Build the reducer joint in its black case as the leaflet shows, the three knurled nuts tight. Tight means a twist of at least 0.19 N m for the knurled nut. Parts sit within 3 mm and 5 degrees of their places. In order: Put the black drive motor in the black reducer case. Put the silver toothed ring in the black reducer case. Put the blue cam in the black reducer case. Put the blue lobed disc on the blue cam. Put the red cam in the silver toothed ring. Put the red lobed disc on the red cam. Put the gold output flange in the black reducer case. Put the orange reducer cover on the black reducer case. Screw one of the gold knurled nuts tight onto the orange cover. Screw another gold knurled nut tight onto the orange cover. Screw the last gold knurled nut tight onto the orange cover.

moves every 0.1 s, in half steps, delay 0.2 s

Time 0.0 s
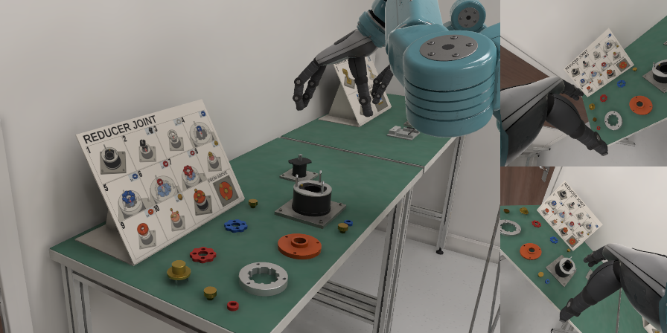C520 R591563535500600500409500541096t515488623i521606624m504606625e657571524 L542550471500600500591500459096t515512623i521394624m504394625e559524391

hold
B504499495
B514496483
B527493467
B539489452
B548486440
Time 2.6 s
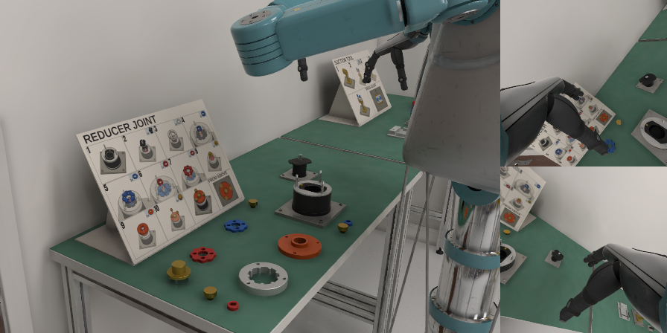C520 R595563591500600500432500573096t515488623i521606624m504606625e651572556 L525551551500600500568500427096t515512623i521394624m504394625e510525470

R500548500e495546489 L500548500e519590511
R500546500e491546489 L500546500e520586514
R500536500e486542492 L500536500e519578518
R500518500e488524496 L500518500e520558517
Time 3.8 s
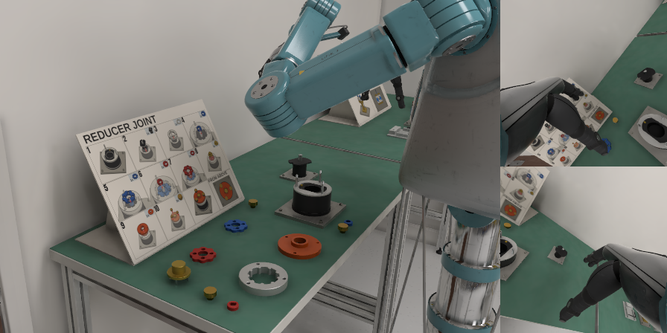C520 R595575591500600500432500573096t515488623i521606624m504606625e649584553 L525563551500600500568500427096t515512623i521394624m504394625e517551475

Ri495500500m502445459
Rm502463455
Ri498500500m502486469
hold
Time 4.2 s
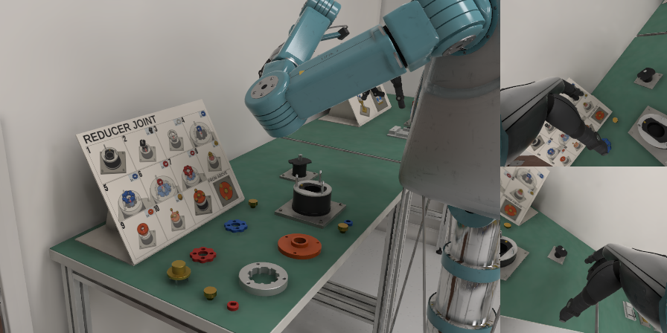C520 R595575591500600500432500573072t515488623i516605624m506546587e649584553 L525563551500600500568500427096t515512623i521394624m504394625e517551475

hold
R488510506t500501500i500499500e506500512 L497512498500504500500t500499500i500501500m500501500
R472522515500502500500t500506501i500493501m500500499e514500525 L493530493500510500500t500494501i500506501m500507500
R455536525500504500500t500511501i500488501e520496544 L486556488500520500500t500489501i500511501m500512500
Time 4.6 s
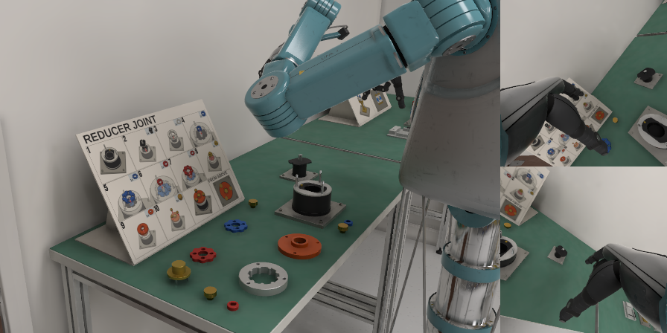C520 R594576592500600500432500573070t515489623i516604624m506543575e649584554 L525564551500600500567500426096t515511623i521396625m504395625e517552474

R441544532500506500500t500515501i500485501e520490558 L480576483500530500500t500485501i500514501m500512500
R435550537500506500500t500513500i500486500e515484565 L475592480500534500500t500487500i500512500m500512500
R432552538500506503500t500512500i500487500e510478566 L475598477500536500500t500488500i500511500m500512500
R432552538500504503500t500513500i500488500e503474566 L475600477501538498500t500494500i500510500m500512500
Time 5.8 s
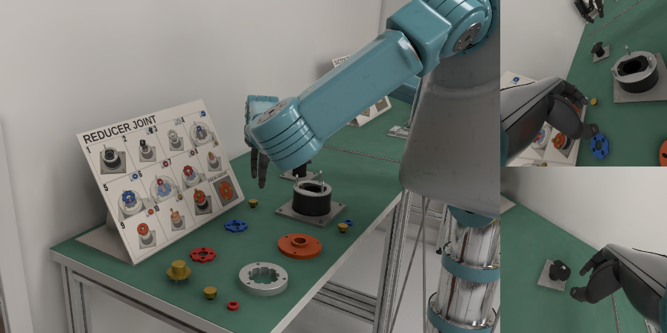C520 R554608615501600500442501581015t516525624i516566625m506544574e641570582 L511617539500600499505499400049t515485624i521422626m504421625e520556445

R465538519502502501500t500503500i500498500m500499500 L498506499
R479534509t499494501i498507502m500500501
R488530504i498511503
R494520501
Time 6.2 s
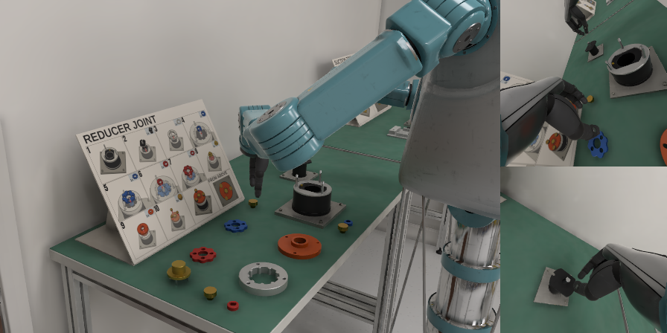C520 R547616619501600500442501582007t515531623i516563624m506543574e632566580 L511619539500600500503500400050t515486624i521421625m504421625e520556445

R498508499
Ri500501500
hold
hold
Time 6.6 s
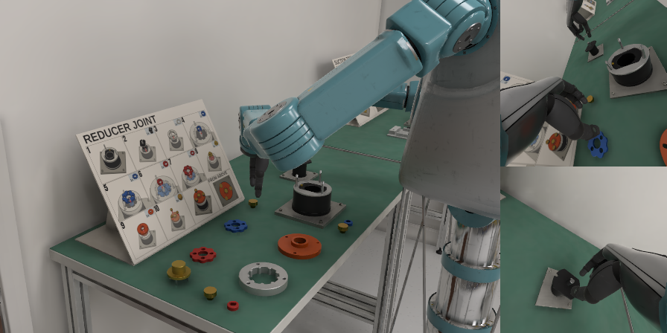C520 R547618619500600500442500582016t515525624i515568625m506544574e631566579 L511619539500600499503499400050t515486624i521421625m504421625e520556445

R500500500500502500500
hold
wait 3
R500498500e501510506 Le497506498
Re503518507 L500498500e493512495
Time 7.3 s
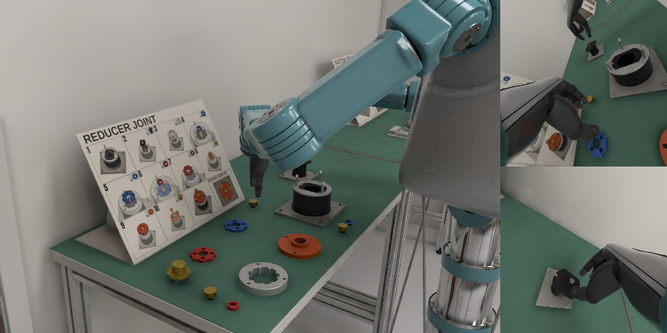C520 R547618619500600500443500582016t515525624i515568625m506544574e631566579 L511619539500600499503499400050t515486624i521421625m504421625e520556445

Re503526510 Le492516494
Re501530508 Le490518493
Re500534510 Le489522495
R499498502e499536512 Le489524495
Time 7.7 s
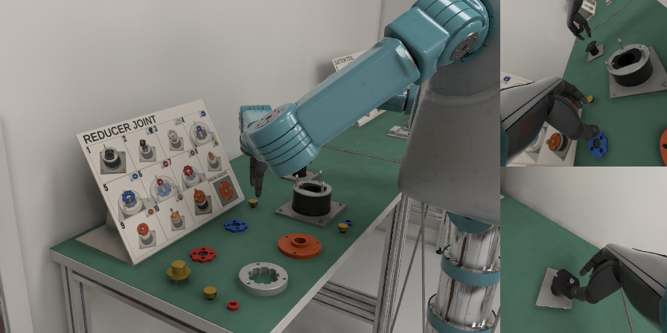C520 R547618619500600500443500582016t515525624i515568625m506544574e632571581 L511618539500600500503500400050t515486624i521421625m504421625e518559444

Re499538512 Le487526494
Re498540513 Le486526495
Re498538513 Le488526496
Re496536512 Le488526496
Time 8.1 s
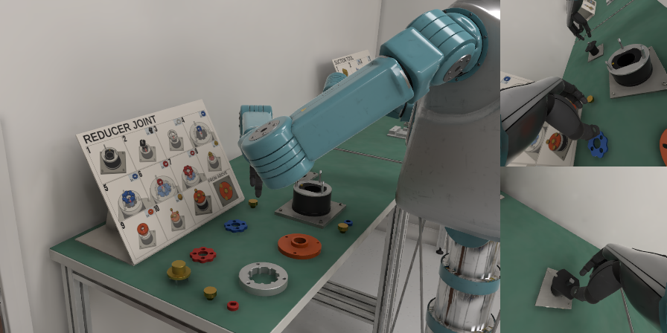C520 R546618619500600500443500582016t515525624i515568625m506544574e632579583 L511618539500600500503500400050t515486624i521421625m504421625e516565443

R500500500e495534511 L500500500e490524497
Re496530509 Le491522499
Re496524509 Le491518499
R500502500e495518507 L500502500e493514500
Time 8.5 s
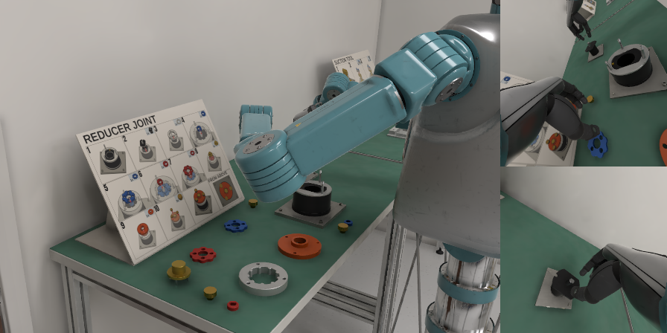C520 R546618619500600500443500582016t515525624i515568625m506544574e631587586 L511618539500600500503500400050t515486624i521421625m504421625e514570443

Re498514503 Le496510499
hold
hold
hold
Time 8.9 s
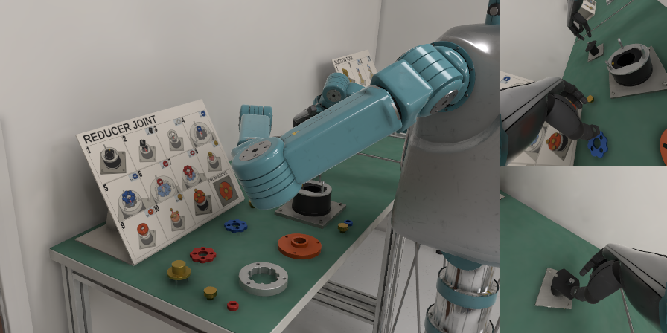C520 R546618619500600500443500582016t515525624i515568625m506544574e630590587 L511619539500600500503500400050t515486624i521421625m504421625e512572443

hold
R500502500500492500500
R500500500500484500500
R499496502500476500500
R497496500500468500500e519490525
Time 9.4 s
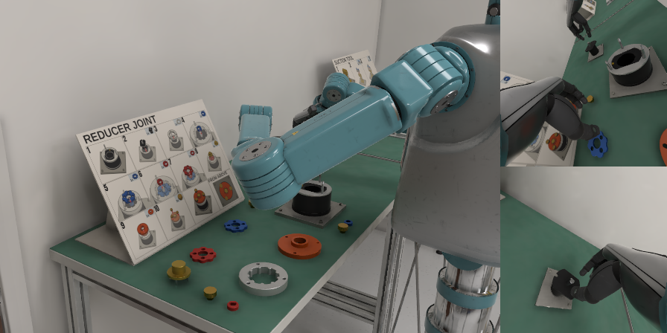C520 R546618619500600500440500580016t515525624i515568625m506544574e631590587 L511619539500600500503500400050t515486624i521421625m504421625e512572443

R499496502499464502500e523484536
R500496503499464502500
R499496502499464502500
R497496500500462500500
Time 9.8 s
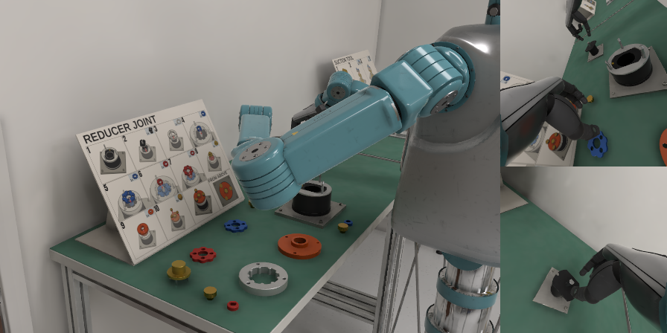C520 R546617619500600500421500562016t515525624i515568625m506544574e635587593 L511619539500600499503499400050t515486624i521421625m504421625e512572443

R499496502500462500500
R499496502500464500500
R498496503499464502500
R498496503499464502500
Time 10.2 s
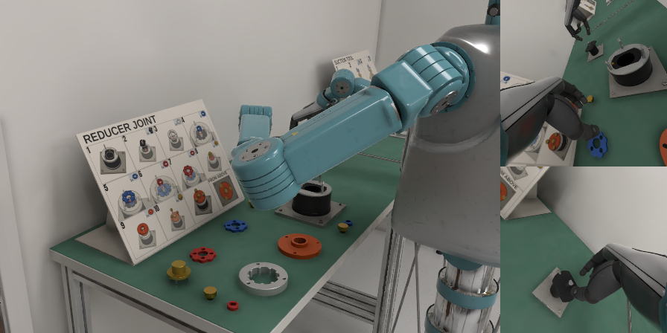C520 R546617619500600500409500541016t515525624i515568625m506544574e637585596 L511619539500600500503500400050t515486624i521421625m504421625e512572443

R499496502498464499500
R499494502500462500500
R499496502500462500500
R499496502500464500500
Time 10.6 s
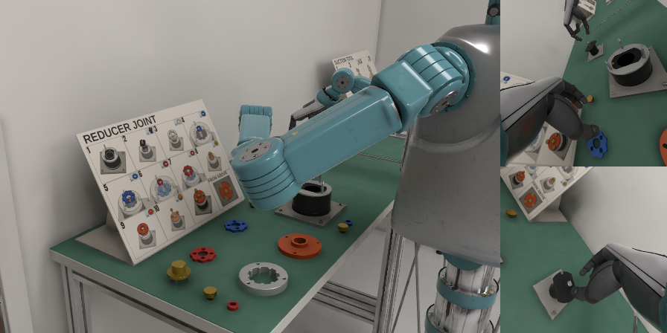C520 R545615620500600500401500515016t515525624i515568625m506544574e637581599 L511619539500600499503499400050t515486624i521421625m504421625e512572443

R499496502500464500500
R499496502500462500500
R497498500500462500500
R497498500500464500500
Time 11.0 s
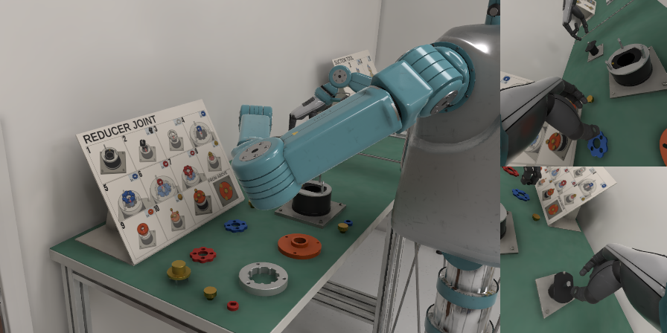C520 R545615620500600500401500484016t515525624i515568625m506544574e634577601 L511619539500600499503499400050t515486624i521421625m504421625e512572443

R499504502498466499500
R499510502500468500500
R499516502500478500500
R500520500500488500500
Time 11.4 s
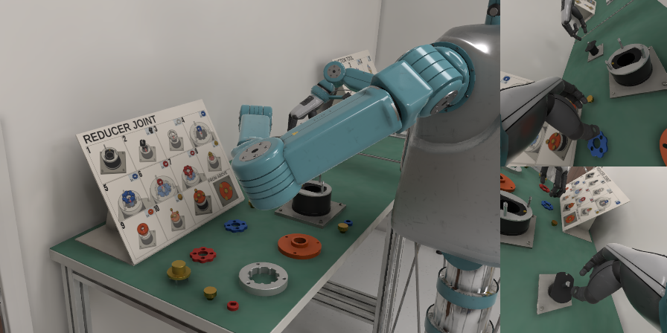C520 R545615621500600500408500460016t515525624i515568625m506544574e628572601 L511619539500600499503499400050t515486624i521421625m504421625e512572443

R500516500
hold
hold
hold
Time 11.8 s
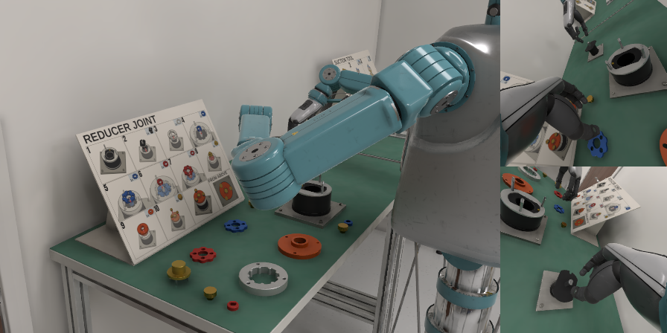C520 R545618621500600500411500455016t515525624i515568625m506544574e626571600 L511619539500600499503499400050t515486624i521421625m504421625e512572443

hold
R500500500500506500500
R500500500500514500500
R503500500500524500500
R503500500500532500500
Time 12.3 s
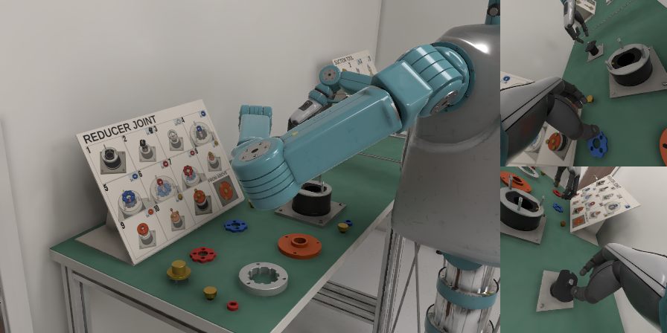C520 R545618621500600499409500459016t515525624i515568625m506544574e628573600 L511619539500600499503499400050t515486624i521421625m504421625e512572443

R501502498500534500500
R503500500500536500500
R501500498500536500500
R503500500500536500500
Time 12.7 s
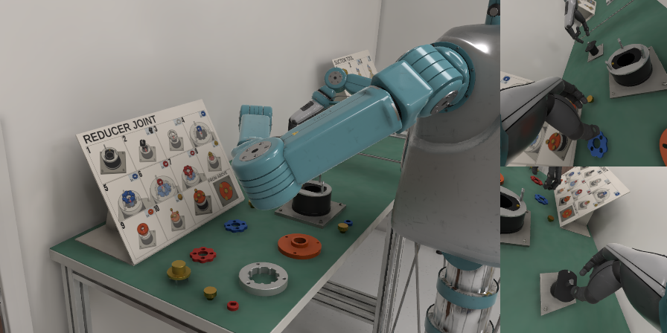C520 R545618620500600500402500483016t515525624i515568625m506544574e634578600 L511619539500600499503500400050t515486624i521421625m504421625e512572443

R503500500500536500500e519512501
R501500498500536500500
R501502498500538500500
R501500498500538500500
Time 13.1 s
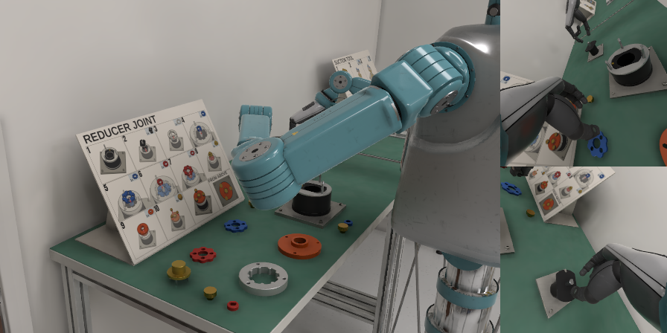C520 R546618620500600500400500509016t515525624i515568625m506544574e637581600 L511619539500600499503499400050t515486624i521421625m504421625e512572443

R501500498500536500500
R503500500500536500500
R502500501500536500500
R501500498500536500500
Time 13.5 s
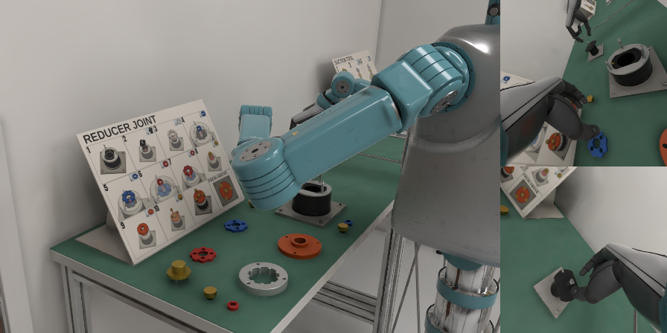C520 R546618620500600500407500536016t515525624i515568625m506544574e638584597 L511619539500600499503499400050t515486624i521421625m504421625e512572443

R501500498500536500500
R501500498500534500500
R501502498501526498500
R501502498501518498500
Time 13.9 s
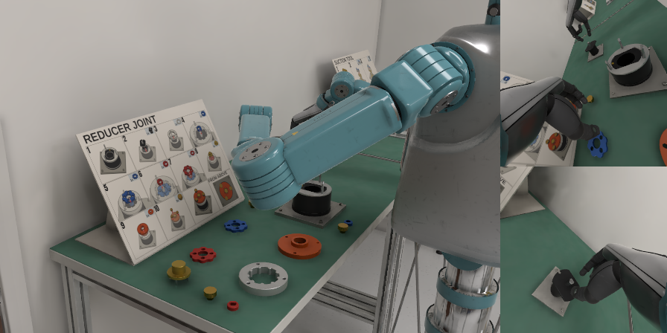C520 R546618620499600500421500561016t515525624i515568625m506544574e637586594 L511619539500600499503499400050t515486624i521421625m504421625e512572443

hold
hold
R500500500500500500500
hold
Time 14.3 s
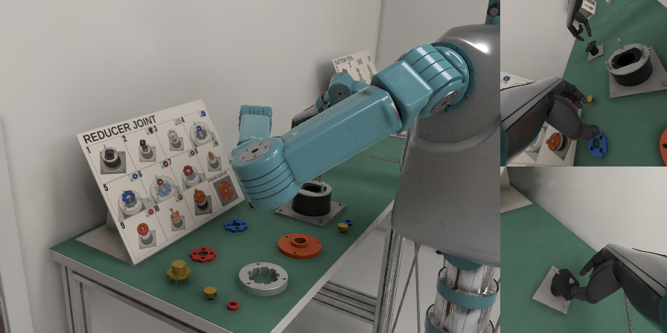C520 R546619620500600500424500565016t515525624i515568625m506544574e636587593 L511619539500600499503499400050t515486624i521421625m504421625e512572443

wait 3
R494510498
R491520496
R493528495
R497530498
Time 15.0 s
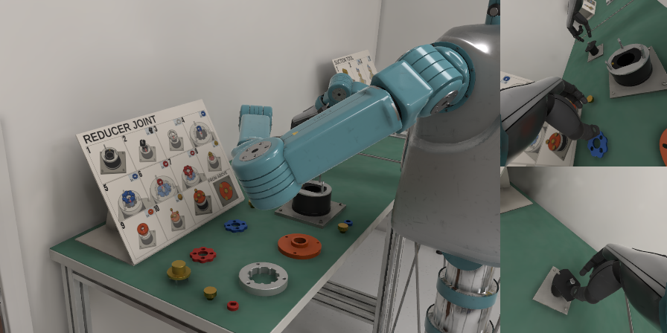C520 R545621619500600500424500565016t515525624i515568625m506544574e635587592 L511619539500600499503499400050t515486624i521421625m504421625e512572443

R500526500
R500520500
hold
R500504500
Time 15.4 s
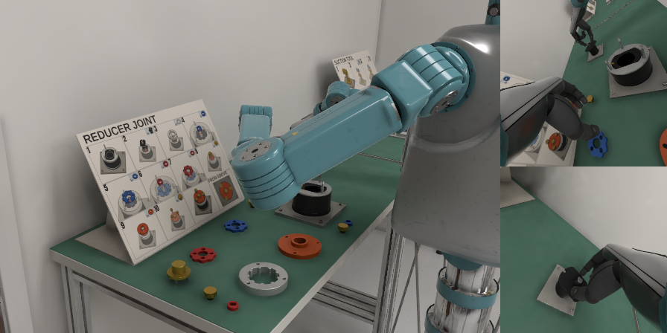C520 R545626619500600500424500565016t515525624i515568625m506544574e635589591 L511619539500600499503499400050t515486624i521421625m504421625e512572443

hold
Rt501502501i500497500
Rt501504500i500495500
Rt500504500
Rt500505500i500495500
Ri500495500
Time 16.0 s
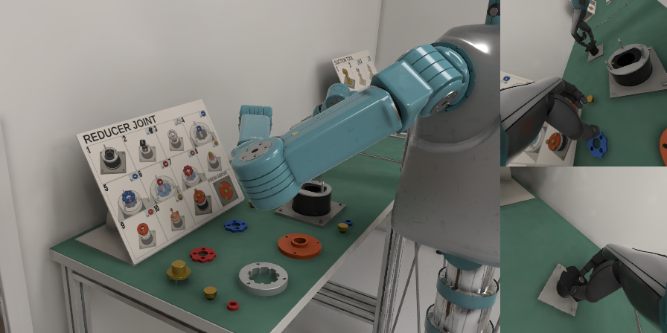C520 R545626619500600500424500565012t515527624i515565625m506544574e635589591 L511619539500600499503499400050t515486624i521421625m504421625e512572443

Rt500504500i500495500
Rt500504500i501495500
Rt500504500i501495500
Rt500504500i500499500
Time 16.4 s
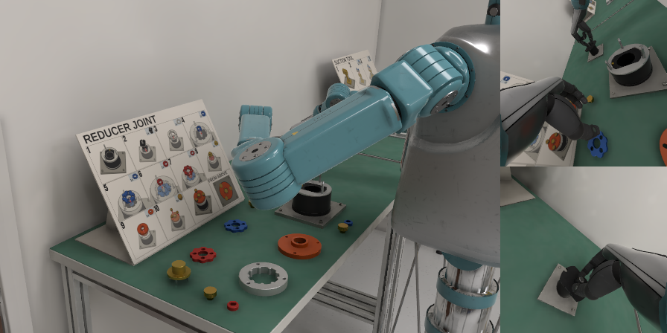C520 R545626619500600500424500565003t515533624i516559626m506544574e635589591 L511619539500600499503499400050t515486624i521421625m504421625e512572443

Rt500501500i500498500
Rt500504499i501494498m500500499
Rt500507498i501491497m500500497
Rt500505498i501493497
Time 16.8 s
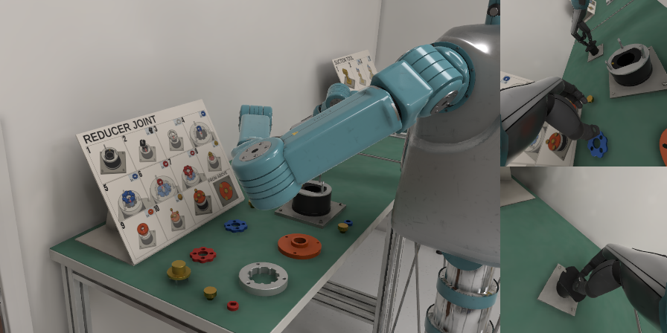C520 R545626619500600500424500565001t515535625i516557626m506544574e635589591 L511619539500600499503499400050t515486624i521421625m504421625e512572443

Rt500507498i501493498m500500497
Rm500500497
R500492500t501508498m500500497
R500482500i501492498m500500497
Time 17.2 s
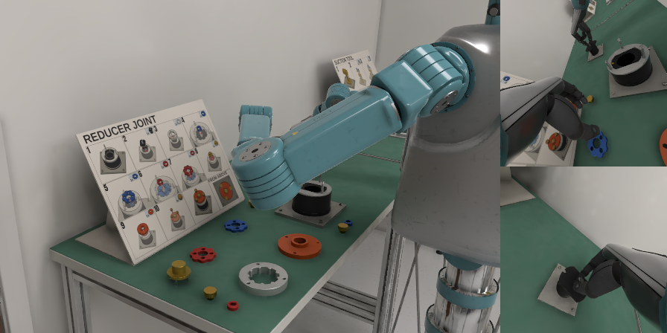C520 R545626619500600500424500565000t515535624i516555626m506544570e635589591 L511619539500600499503499400050t515486624i521421625m504421625e512572443

R499472502m500500497
R500466500m500500497
R500468500t501509497i502491496m500500497
R500474500t501510497i502490496m500500497
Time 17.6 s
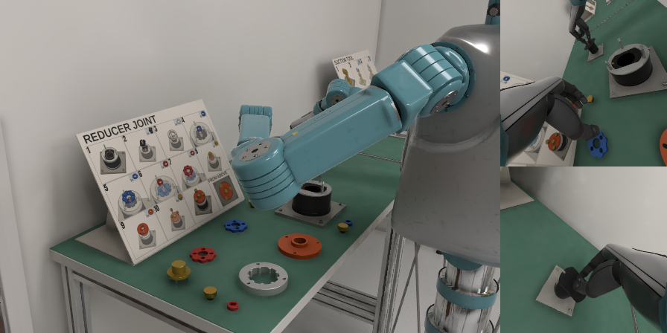C520 R545621619500600500424500565000t515535624i516555626m506544566e635588592 L511619539500600499503499400050t515486624i521421625m504421625e512572443

R500484500t501512496i502489495m500501498
Rt502513496i502487495m500501498
hold
hold
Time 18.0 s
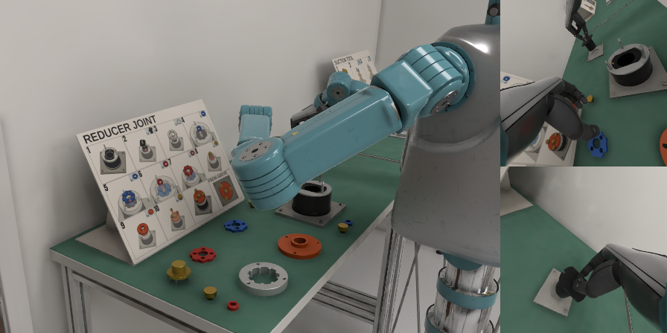C520 R545618619500600500424500565000t515535624i516555625m506545563e634587593 L511619539500600499503499400050t515486624i521421625m504421625e512572443

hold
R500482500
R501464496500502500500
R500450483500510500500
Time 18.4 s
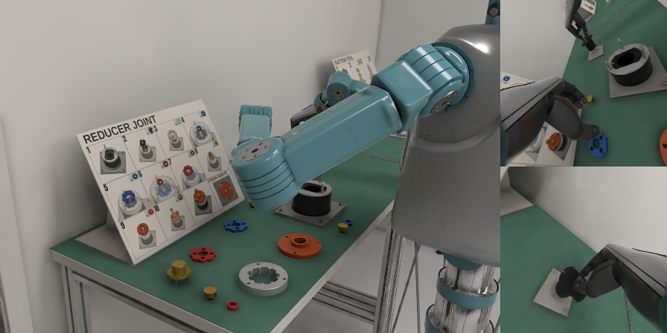C520 R545616619500600500424500565000t515535624i516555625m507545563e634586593 L511619539500600499503499400050t515486624i521421625m504421625e512572443

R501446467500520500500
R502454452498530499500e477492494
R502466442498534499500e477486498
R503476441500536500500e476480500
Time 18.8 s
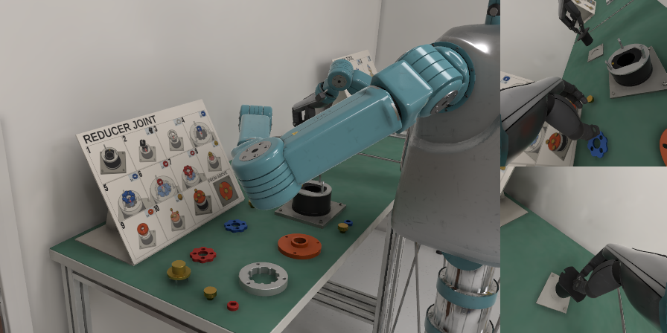C520 R545606611500600499436500577000t515538624i517552625m507545563e630585592 L511619539500600499503499400050t515486624i521421625m504421625e512572443

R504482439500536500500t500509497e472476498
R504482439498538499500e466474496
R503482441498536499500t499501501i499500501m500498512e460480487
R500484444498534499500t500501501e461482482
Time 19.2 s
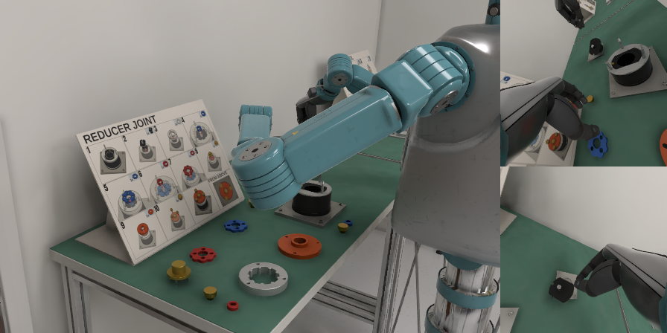C520 R546602600499600500456500590000t515540623i517550624m507545563e625580592 L511619539500600499503499400050t515486624i521421625m504421625e512572443

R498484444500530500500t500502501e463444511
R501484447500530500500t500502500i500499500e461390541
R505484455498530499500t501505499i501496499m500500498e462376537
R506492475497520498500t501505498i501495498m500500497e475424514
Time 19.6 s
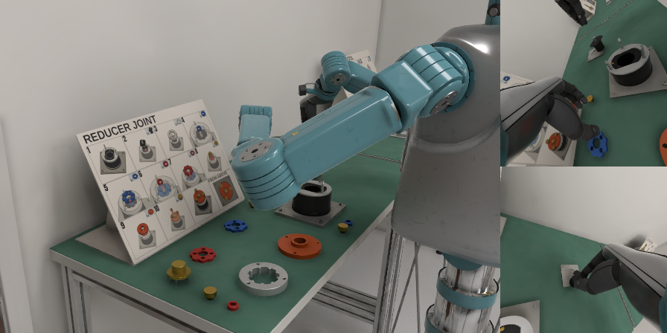C520 R546599588498600500478499597000t515540625i516552626m507543574e616568594 L511619539500600499503499400050t515486624i521421625m504421625e512572443

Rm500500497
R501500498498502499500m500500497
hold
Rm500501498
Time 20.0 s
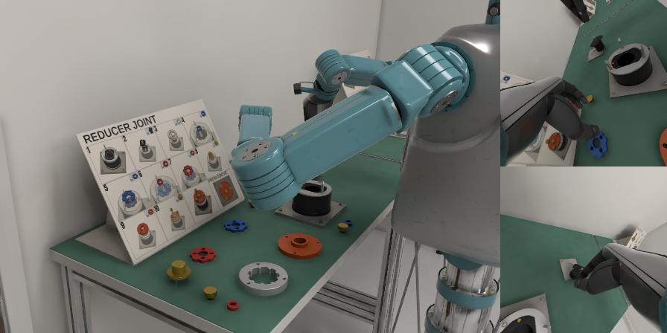C520 R547598585499600500487500599000t515540624i517551625m507543571e613559596 L511619539500600499503499400050t515486624i521421625m504421625e513572443

Ri500496499
Rt500500499i500501500m499500500
Rt500491500i499509501m500500503
Rt500486500i499516500m500500505
Rt500487500i499515500m500499504
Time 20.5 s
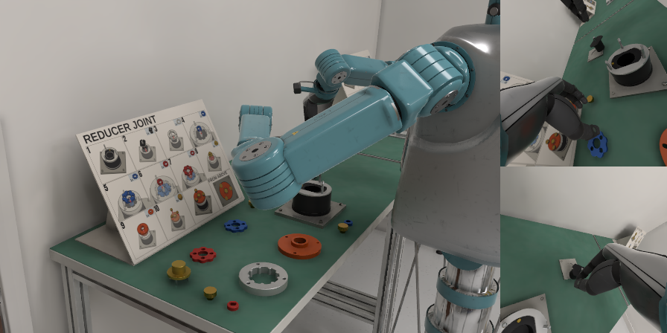C520 R547597585499600499487500599000t515536624i516556626m506544571e613559596 L511619539500600499503499400050t515486624i521421625m504421625e513572443

Rt500492500m500500502
Ri499504500m500500501
hold
hold
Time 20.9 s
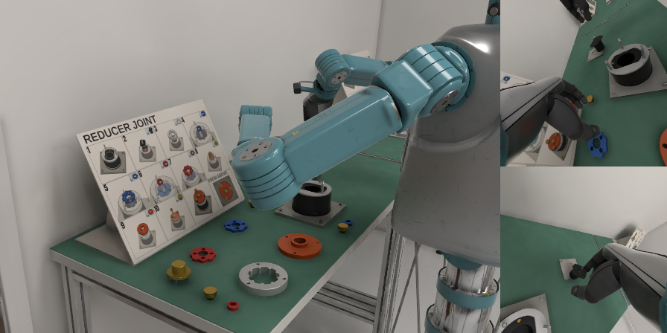C520 R547597585499600499487500599016t515525624i515569625m506544574e613559596 L511619539500600499503499400050t515486624i521421625m504421625e513572443

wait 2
R503506510500496500500
R505512523500490500500e520490524
R512522545500480500500e537482541
R517528563500472500500e554488548
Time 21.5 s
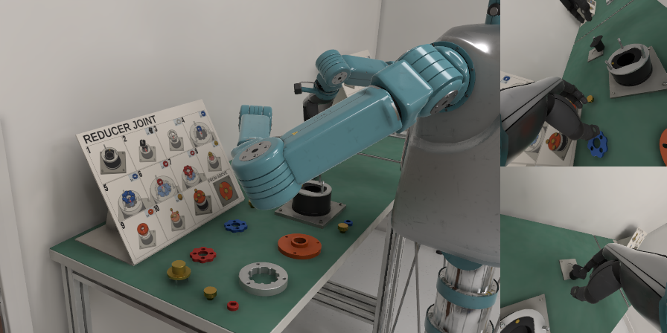C520 R547599588499600500482500598016t515525624i515569625m506544574e615558598 L511619539500600500503500400050t515486624i521421625m504421625e512572443

R517534576500466500500e566500549
R518538579500464500500
R517538576500466500500
R518534569500470500500
